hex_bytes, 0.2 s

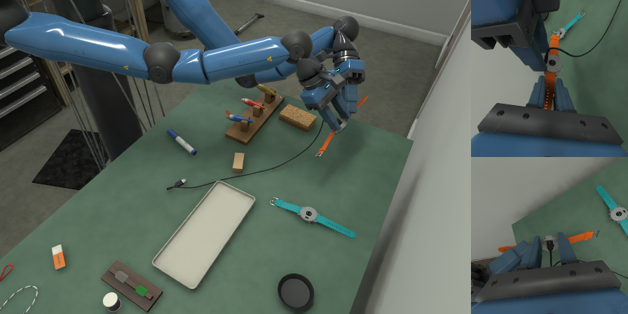R 265 581 656, 57 79 -22, -66 28 -70, 33. L 299 590 706, 0 59 -81, -26 78 57, 21. Base. Camera 765, 0 74 67, 100 0 0

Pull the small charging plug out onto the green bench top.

8007FC802800800800B52800800800800800800D66800800800
